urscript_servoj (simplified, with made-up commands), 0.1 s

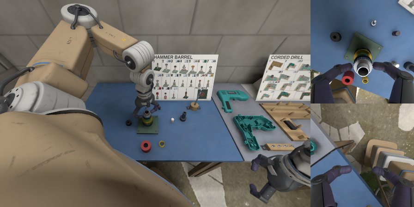R joints 112 18 -114 114 -66 11 -3, 342 -158 100, 0 0 -100, -99 -12 0, 46, tips 0 -32 130, 0 31 131. L joints 116 50 -119 136 -72 4 -24, 282 305 98, 0 0 -100, 96 -29 0, 45, tips 0 31 130, 0 -30 131. Torso joints 524. Base. Head 43 48. Camera 78 55 542, 49 46 -74, 68 -74 0
right: servoj([1.9541, 0.3064, -1.9947, 1.9836, -1.1510, 0.1990, -0.0485])
right: rq_move(163)
right: set_thumb([0.000, -0.032, 0.130])
right: set_index([0.000, 0.031, 0.131])
left: servoj([2.0290, 0.8704, -2.0762, 2.3801, -1.2582, 0.0754, -0.4192])
left: rq_move(165)
left: set_thumb([0.000, 0.031, 0.130])
left: set_index([0.000, -0.030, 0.131])
set_torso([0.524])
set_base([0.000, 0.000, 0.0000])
set_head([0.7445, 0.8319])

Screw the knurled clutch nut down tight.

right: servoj([1.9551, 0.3064, -1.9940, 1.9840, -1.1515, 0.1999, -0.0481])
right: set_thumb([0.000, -0.031, 0.130])
right: set_index([0.000, 0.031, 0.130])
left: servoj([2.0422, 0.8653, -2.0964, 2.3777, -1.2447, 0.0755, 0.0845])
left: rq_move(164)
set_head([0.7419, 0.8325])
